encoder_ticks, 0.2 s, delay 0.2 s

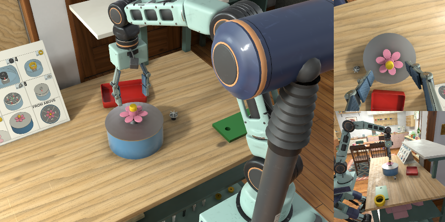R joints -12 19 6 88 -2 73 18, 504 140 195, 0 0 -100, 0 100 0, 82. Torso joints 221. Camera -370 543 932, 65 -40 -64, -53 -85 -1
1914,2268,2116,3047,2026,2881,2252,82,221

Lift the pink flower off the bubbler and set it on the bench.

1913,2286,2114,3105,2024,2804,2254,48,221
